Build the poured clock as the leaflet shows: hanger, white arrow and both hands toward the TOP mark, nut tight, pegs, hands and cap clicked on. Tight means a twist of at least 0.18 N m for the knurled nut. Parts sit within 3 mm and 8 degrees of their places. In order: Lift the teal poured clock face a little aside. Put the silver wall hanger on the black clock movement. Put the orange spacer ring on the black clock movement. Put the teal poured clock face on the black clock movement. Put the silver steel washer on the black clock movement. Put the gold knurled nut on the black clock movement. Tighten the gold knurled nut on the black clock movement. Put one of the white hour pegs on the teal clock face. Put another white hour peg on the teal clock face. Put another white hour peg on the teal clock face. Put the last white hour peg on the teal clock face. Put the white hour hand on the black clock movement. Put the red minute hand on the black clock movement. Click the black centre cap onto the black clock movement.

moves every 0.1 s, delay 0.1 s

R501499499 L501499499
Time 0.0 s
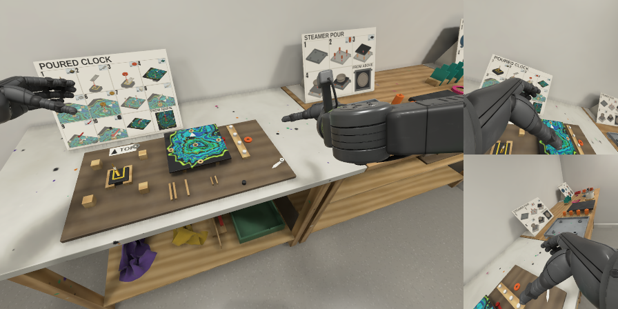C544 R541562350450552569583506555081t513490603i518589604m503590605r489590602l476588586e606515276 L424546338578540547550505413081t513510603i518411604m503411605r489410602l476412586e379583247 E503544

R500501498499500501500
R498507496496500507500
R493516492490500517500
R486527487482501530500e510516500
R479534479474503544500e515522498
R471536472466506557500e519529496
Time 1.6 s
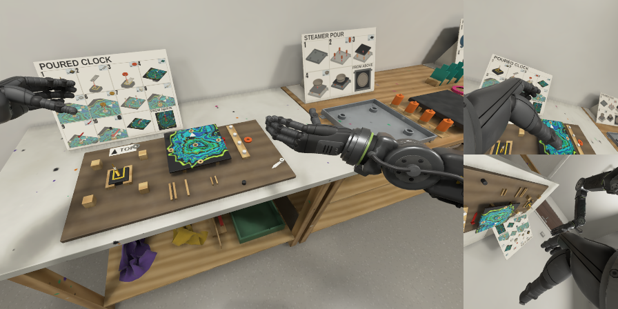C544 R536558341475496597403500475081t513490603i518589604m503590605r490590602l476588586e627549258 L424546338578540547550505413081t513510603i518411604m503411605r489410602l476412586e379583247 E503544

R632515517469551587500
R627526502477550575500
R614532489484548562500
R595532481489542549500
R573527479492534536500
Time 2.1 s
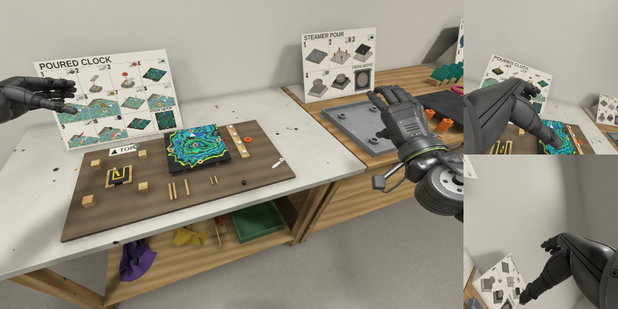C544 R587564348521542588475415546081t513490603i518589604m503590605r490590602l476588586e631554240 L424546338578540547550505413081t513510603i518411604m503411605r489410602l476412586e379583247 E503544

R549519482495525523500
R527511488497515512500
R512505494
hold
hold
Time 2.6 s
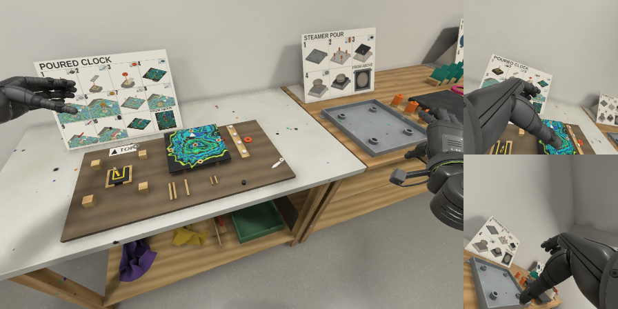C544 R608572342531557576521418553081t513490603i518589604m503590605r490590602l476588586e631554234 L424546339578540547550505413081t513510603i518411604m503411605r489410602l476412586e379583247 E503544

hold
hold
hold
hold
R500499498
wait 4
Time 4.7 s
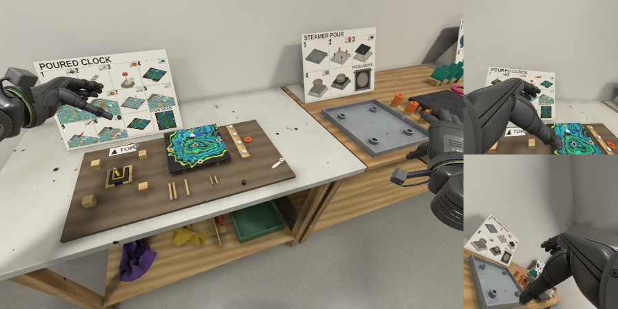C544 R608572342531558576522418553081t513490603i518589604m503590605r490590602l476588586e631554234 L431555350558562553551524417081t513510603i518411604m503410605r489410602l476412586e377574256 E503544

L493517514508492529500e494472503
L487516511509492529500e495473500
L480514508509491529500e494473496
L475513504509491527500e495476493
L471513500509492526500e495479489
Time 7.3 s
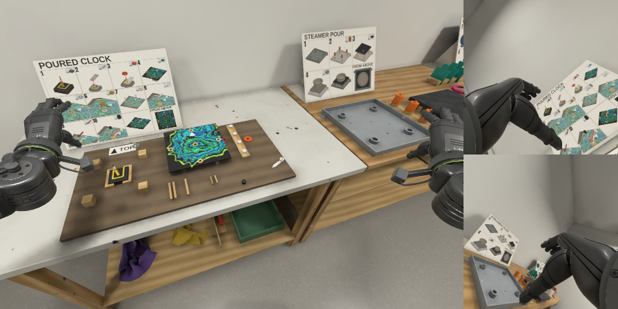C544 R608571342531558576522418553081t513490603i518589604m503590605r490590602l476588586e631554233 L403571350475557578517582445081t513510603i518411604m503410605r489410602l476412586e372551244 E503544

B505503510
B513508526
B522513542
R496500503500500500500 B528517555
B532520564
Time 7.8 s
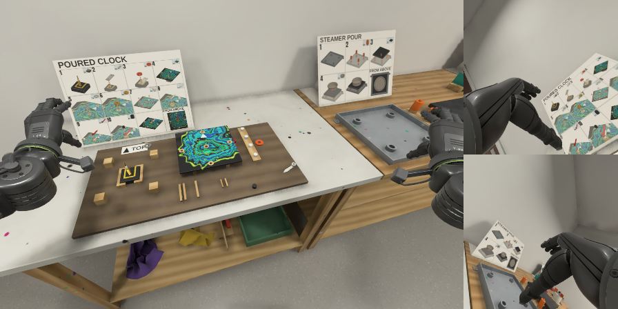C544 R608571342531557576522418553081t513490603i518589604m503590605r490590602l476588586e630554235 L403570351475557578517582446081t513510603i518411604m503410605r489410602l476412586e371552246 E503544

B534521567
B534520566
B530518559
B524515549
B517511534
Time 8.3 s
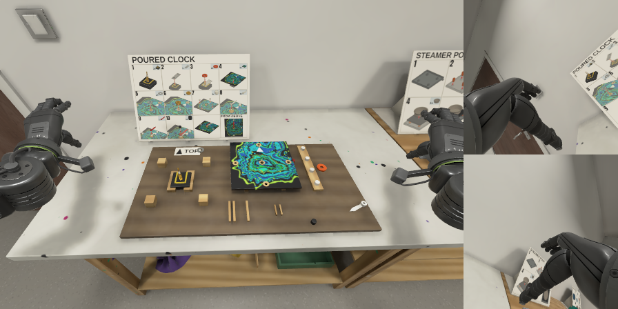C544 R608571341531558576522418553081t513490603i518589604m503590605r490590602l476588586e631554233 L404571350475558578518582445081t513510603i518411604m503410605r489410602l476412586e373551243 E503544

B509505517
hold
hold
hold
hold
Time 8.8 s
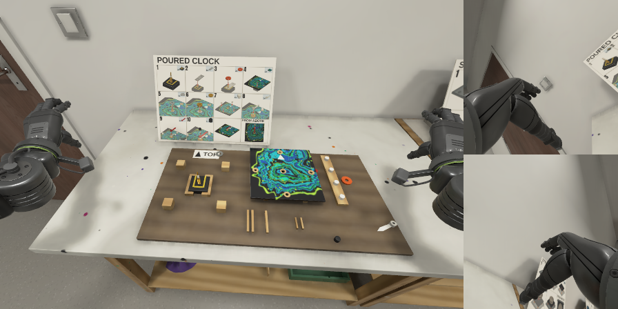C544 R608571341531557576522418553081t513490603i518589604m503590605r490590602l476588586e631554233 L404571350475557578517582445081t513510603i518411604m503410605r489410602l476412586e372551244 E503544

L499501501
hold
hold
hold
hold
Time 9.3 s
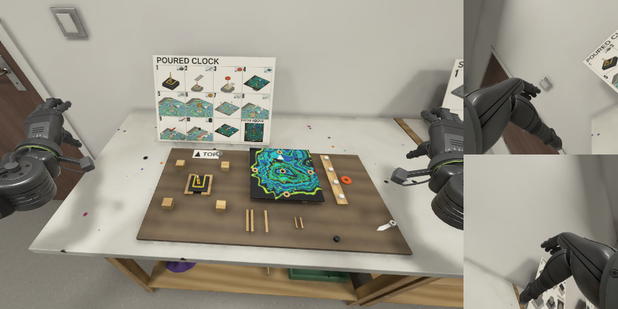C544 R608571342531557576522418553081t513490603i518589604m503590605r490590602l476588586e631554233 L404571350475558578517582445081t513510603i518411604m503410605r489410602l476412586e372551244 E503544

hold
E499502
E494513
E489523
E488525
hold
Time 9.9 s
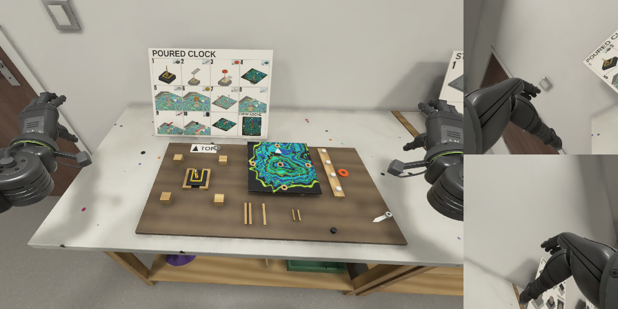C546 R606570344530557576521418554081t513490603i518589604m503590605r490590602l476588586e631553236 L401570349474557577519582446081t513510603i518411604m503410605r489410602l476412586e372551243 E502547

hold
hold
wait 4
Rm500499500
Ri498500500m500487500r500493501l500499501
Ri497500500m500460488r500468497l501483506
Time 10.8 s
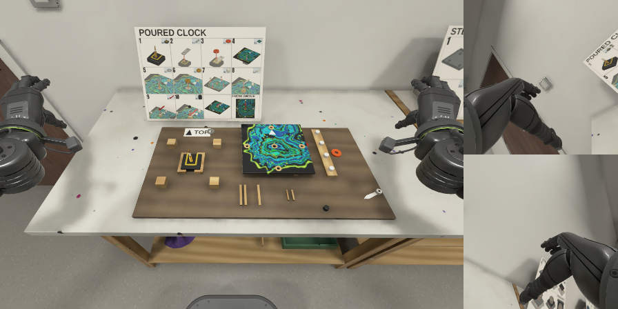C550 R603569348528557577519418554081t513490603i518589604m503590605r490590602l476588586e631552241 L398569347472557577520582446081t513510603i518411604m503410605r489410602l476412586e372550240 E500550

Ri496500500m501453471r501447476l505456499
Ri497500500m502463460r502454458l506447476
Ri498500500m502484468r502475460l504463460
Rm501495484r501495477l502486468
Rm500499495r501500491l500500483
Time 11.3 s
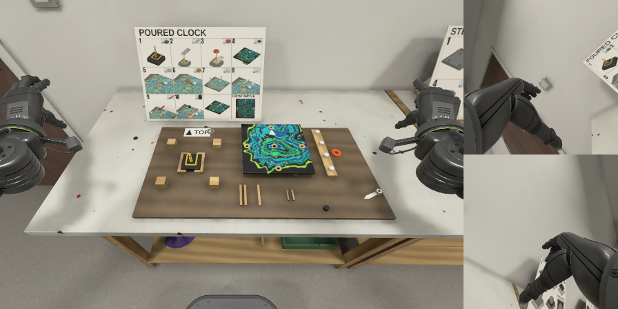C550 R603569348528557577519418554061t513490603i513589604m505538568r491534566l482533567e631552241 L398569347472557577520582446081t513510603i518411604m503410605r489410602l476412586e372550240 E500550

Rr500500495
Rm500500499r500500498 Lm500501500
Rr500500499 Li498500500m500513500r500507501l500501501
Li497500500m500540488r500532497l501517506
Li496500500m501547471r501553476l505544499
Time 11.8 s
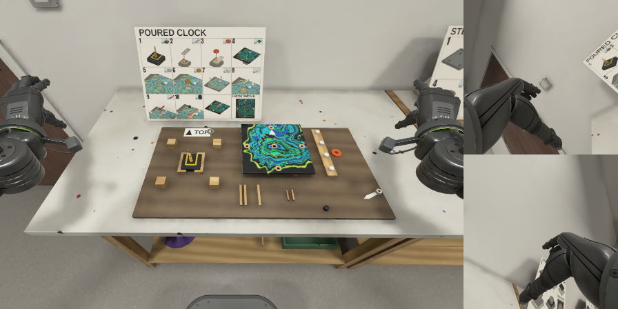C550 R603569348528557577519418554061t513489603i513589604m505537563r492534556l482533551e631552241 L398569347472558577520582446081t513510603i517411604m503413605r489411602l476412586e372550240 E500550

Li497500500m502537460r502547460l506553476
Li498500500m502516468r502525458l504537460
Lr501505475l501513466
Lr500500493l500499485
Lr500500496l501499496
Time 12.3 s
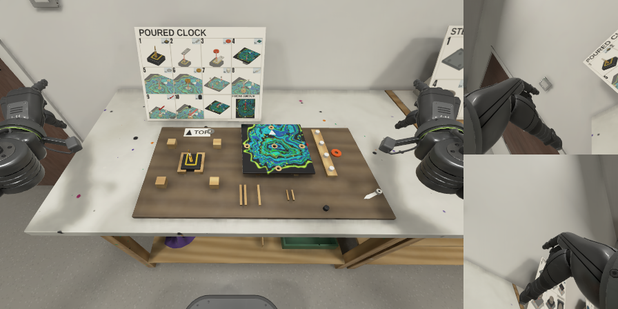C550 R603569348528557577519418554061t513489603i513589604m505537562r492534556l482533551e631552241 L398569347472557577520582446061t513511603i513411604m505463564r492467559l482468555e372550240 E500550

R496503500496500502500t500505501i500495501 L511502501493500497500t500495501i500505501r500500498l501500498
R489508502488500504500t500509500i500490499 L531508504479499492500t500491500i500510499
R485512504484500506500t500510501i499491501r500500499 L544512505471500489500t500490501i499509501r500500499
R486511504484500505500t500523502i500479502m500500498r500500498l500500498 L543512505472501490500t500478502i500521502m500500498r500500498l500500498
R489509502487500504500t500502498i500499498m500499500r500500499l500500499 L535509503478502493500t500498498i500501498m500501500r500500499l500500499
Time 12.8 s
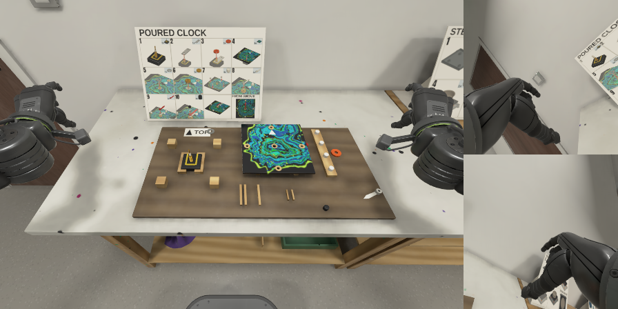C550 R600572349525565571522424562048t513497604i513580604m505537562r492534556l482533551e631552244 L405572348475571566526570434048t513502604i513420604m505463563r492466556l482467551e372554246 E500550

R491506500490500504500t500509501i500491500m500500499 L527507501482501494500t500491501i500509500m500500499
R491506500491500504500t501518498i501483497m500500498r500500498l501501498 L525506501484501494500t501482498i501517497m500500498r500499498l500500498e509508531
R492506501491500503500t500494497i500506498m500500501r500500501l501500501 L525507502484501494500t500506497i500494498m500500501r500500501l500500501e509493531
R490507503490500504500t500500499i500500499m500500501r499500500l501500500 L529508503484501494500t500499499i500500499m499500500r500499500l500499500e509478533
R489509503487500504500t501506499i501495499m500500498r500501498l500500499e498500510 L534510504483502493500t501494499i501505499m500500498r500500498l500499499e512463534
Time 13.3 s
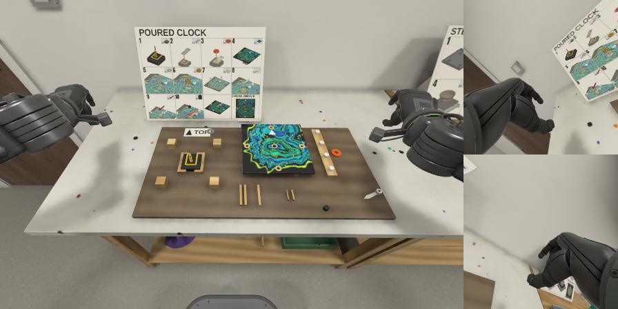C550 R596576349521577560526437573021t513516605i513562604m505537560r492534554l482533548e630552248 L418576349484589543531546417021t513484605i513438604m505463561r492466554l482467549e376558260 E500550

R487511503485500505500t500494500i500505499m500500501r500500501l500500501e497499521 L538511503482502493500t500506500i500495499m500500501r500500501l500500501e516461535
R484514504482500506500t499489498i500512499m500500501l500500501e495497525 L544513504484503493500t499511498i500488499l500501501e519464537
R480516505479500508500r500500502 L553517504488506493500m500500502r500500502l500500501e522470538
R477519506478498509500r500500501 L561520504492508492500l500500501e528472540
R474521506479495510500t499497499i500502499 L566522504494509492500t499503499i500498499e531472540
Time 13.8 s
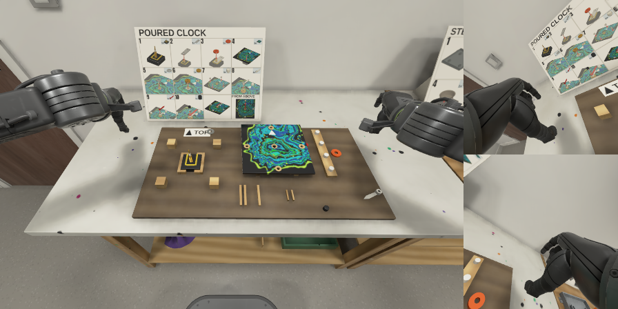C550 R590581350515590541530456585042t512502603i513577603m505536562r492534555l482533550e629551257 L435582350495597523531523408041t512497603i513423603m505464562r492466555l482467550e382545275 E500550

R472522506482492511500 L568522504495510492500e535476540
R471523506486489512500 L568522504495510492500e538486540
R471523506489488512500t501500500 L568522504495510491500t501500500e540497539
R471523506492487513500 L569522504495510491500e541506538
R471523506492486513500 L570522504495510491500t501500500e543510536
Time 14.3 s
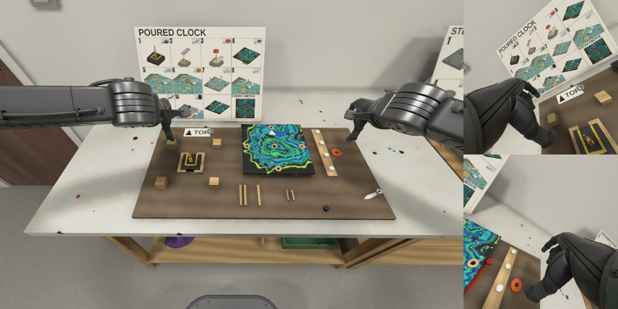C550 R578591352497598518525483595045t512500602i513579602m505536562r492534556l482533550e625551266 L463592352508599515520513403045t512500602i513421602m505463562r492466555l482467551e396536291 E500550

R471524505492486513500 L570521504495509491500e545513534
R472524505492487512500 L571520504494509491500e546517531
R474523505493489510500 L571518505494509491500e546523528
R479521504495492508500 L564518504495508492500e543523523
R487517502497495505500 L550520503497507494500
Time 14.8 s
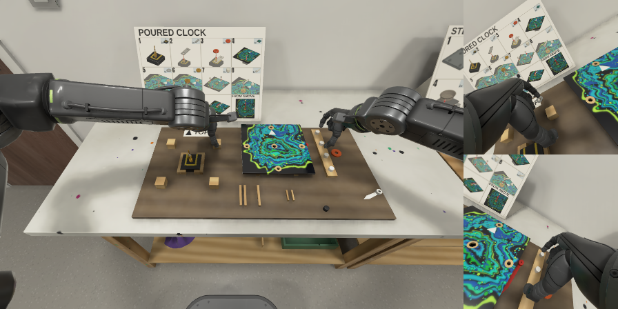C550 R566601355479598504508498600045t513500602i513579602m505536562r492534556l482533550e622553272 L492600355520598505509503400045t513500602i513421602m505463562r492466555l482467551e415541305 E500550

R494513500 L532517501498504496500
L516511500
L506504499500501498500
hold
hold
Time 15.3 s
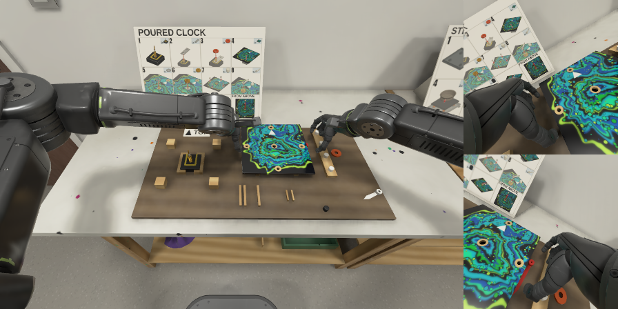C550 R563606355474597500504501600045t513500602i513579602m505536562r492534556l482533550e621555273 L506606356525597500503499400045t513500602i513421602m505463562r492466555l482467551e424547309 E500550

L499500499
hold
hold
hold
L498500499
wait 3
R496505498 L498505498
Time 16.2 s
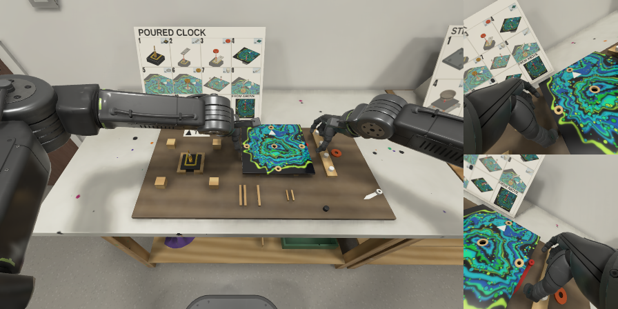C550 R563607355474597500504501600045t513500602i513579602m505536562r492534556l482533550e621555273 L506607356526597500502499400045t513500602i513421602m505463562r492466555l482467551e424547309 E500550

R494511497 L497511497
R494516497 L497516497
R495516497 L498517498
R496515498 L500515498
R496513498 L501513498
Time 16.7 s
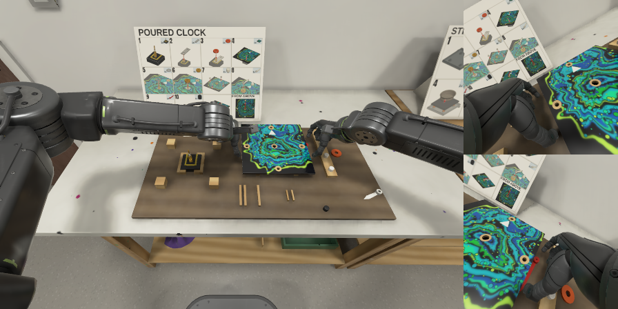C550 R561612355474597500504501600045t513500602i513579602m505536562r492534556l482533550e621556274 L505612355526597500502499400045t513500602i513421602m505463562r492466555l482467551e424550309 E500550

R496509499 L503508499
R495504499 L504504499
R494501499t499500500 L504501499
R493500499 L504500499t499500500
R493499499 L505500499
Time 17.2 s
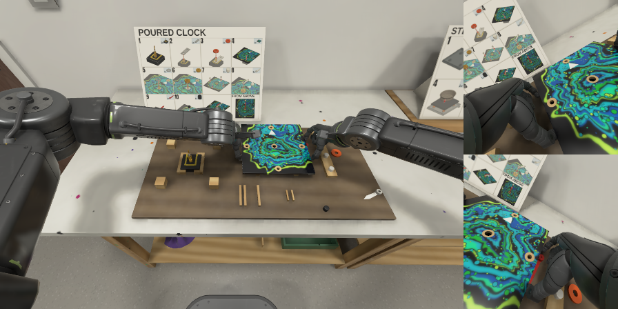C550 R560615355474597500504501600045t511500602i513579602m505536562r492534556l482533550e620558275 L507615355526597500502499400045t511500602i513421602m505463562r492466555l482467551e425553310 E500550

R493499499 L505500499t502501500
R493499499
Rt504499500 L503499499t505501500
R495499499500499500500t506499500i502500501
Rt507499500 Lt507500500
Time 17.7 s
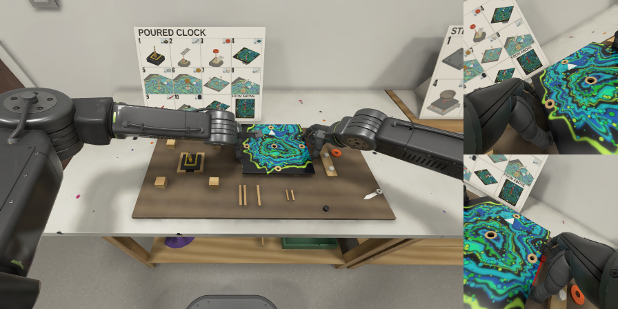C550 R559615355474597500504501600045t507500601i510580602m505536562r492534556l482533550e620558276 L508615355525597500503499400046t508500601i511421602m505463562r492466555l482467551e426553310 E500550

Rt508499500i503499501 Lt508500500i503500501
Rt509499500i504499501 Lt509500500
R496497499t510499500 L503497498i504500501
R496492499i505499501 L503492498t510500500i504500501e502493501
R496485499t511499500e499497502 L503485498t511500500e502489501
R495477499t512499499e500492502 L503477498t510501500e501486501
R500472498i505499500 L508471497t510501500i504501500e505484501
R508469498t510499500 L516469497t510501500e513484503
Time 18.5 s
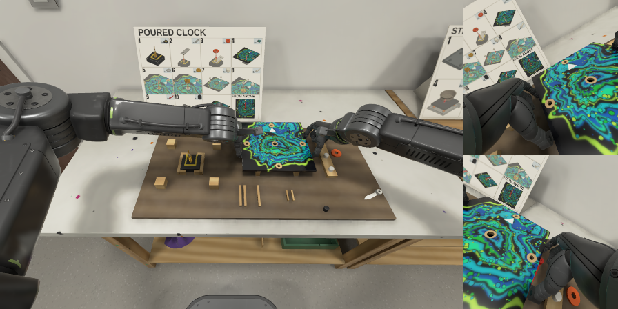C550 R559611355475597500504501600045t509500601i512579603m505536562r492534556l482533550e620557275 L507611355525597500503499400045t509499601i511420603m505463562r492466555l482467551e426550310 E500550

R522473498t510500500i504499500 L531473497i505501500e526488506
R537482499t510500501 L545482498e542495509
R546491499t509500501 L555491498t511501500e551500509
R548496499t508500501 L557496497t510501501e553503507
R542498498 L552498497e549503504
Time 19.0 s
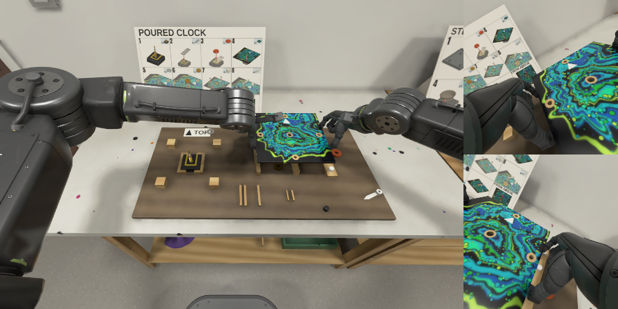C550 R571603355474597500504501600045t510500601i513579602m505536562r492534556l482533550e624553269 L519603355525597500503499400045t509500601i512421602m505463562r492466555l482467551e436546312 E500550

R535498498t508500500 L544498497t510500500
R524498499 L533498496i505501501
R512498499t508500500 L521498496
Ri504498501 L511498497
hold
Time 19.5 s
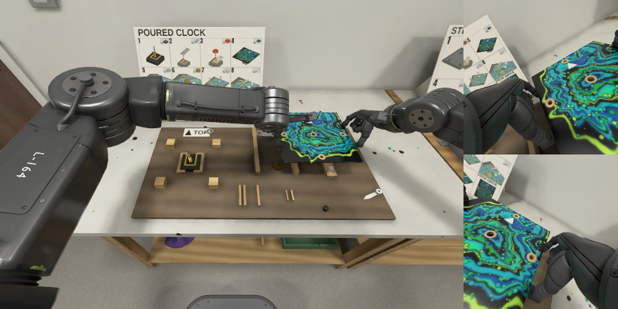C550 R586602355474597500504501600045t509501601i512579602m505536562r492534556l482533550e626553262 L534603355525597500503499400045t510499601i513420602m505463562r492466555l482467551e450547313 E500550

Rt509500500 Lt509500500
hold
R492499497t508500500 L502499496i504502501
R481501490 L491501489t508500501
R468504482 L477503481
